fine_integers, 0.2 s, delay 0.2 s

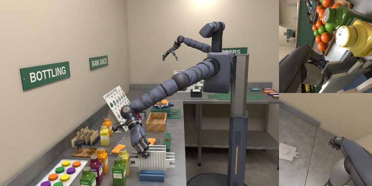R 540 -450 1264, 0 0 -100, 100 0 0, 96, tips 15 -25 116, 21 118 117, 4 119 118, -12 119 115, -28 115 94. L 241 800 929, -55 -18 -82, 31 -95 0, 3, tips 15 -36 125, 25 -54 126, 6 -54 126, -10 -40 66, -22 -40 59. Base. Camera -156 1631 1414, 44 -87 -21, -90 -44 -5
54009,-45001,126412,22217,22195,-74,9600,1487,-2456,11585,2139,11763,11671,371,11858,11793,-1195,11907,11453,-2821,11547,9365,24130,79953,92910,28706,4615,-9134,262,1529,-3617,12542,2458,-5371,12617,638,-5387,12593,-1001,-4008,6630,-2161,-3955,5940,0,0,0

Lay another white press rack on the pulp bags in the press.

52575,-42223,124904,22217,22196,-73,9600,1487,-2356,11585,2143,11830,11641,371,11758,11793,-1295,11807,11453,-2821,11549,9362,24072,79904,93935,28700,4612,-9134,0,1938,-7143,10680,1926,-3590,11787,453,-3794,11600,-997,-4004,6125,-2049,-3953,5607,1,0,-1
